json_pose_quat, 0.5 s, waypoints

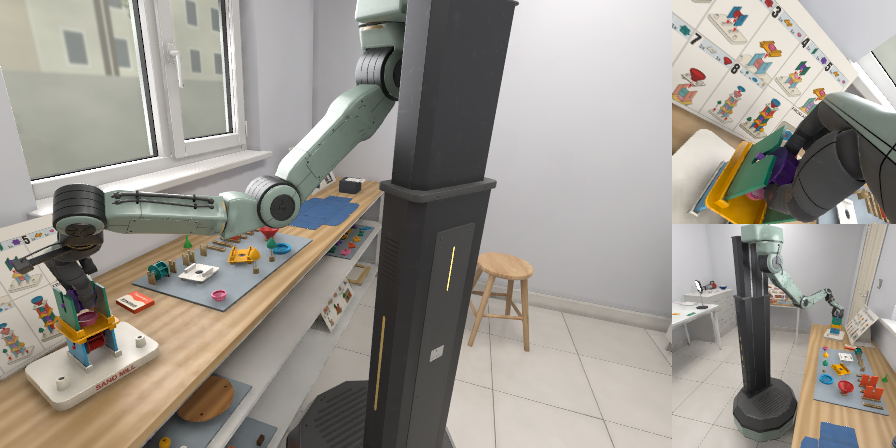R 207 679 174, 12 -13 -98, 93 36 7, 15, tips 19 31 148, 21 77 150, 8 53 78, -13 51 69. Base. Camera -619 633 595, 76 -55 -35, -57 -82 4
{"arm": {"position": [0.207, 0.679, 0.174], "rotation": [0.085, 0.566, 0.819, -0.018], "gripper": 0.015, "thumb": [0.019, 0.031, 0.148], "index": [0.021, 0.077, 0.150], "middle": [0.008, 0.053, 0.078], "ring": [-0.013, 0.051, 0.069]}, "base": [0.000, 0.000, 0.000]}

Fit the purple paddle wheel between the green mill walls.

{"arm": {"position": [0.207, 0.679, 0.162], "rotation": [0.084, 0.566, 0.820, -0.017], "gripper": 0.000, "thumb": [0.020, 0.036, 0.147], "index": [0.022, 0.073, 0.149]}}
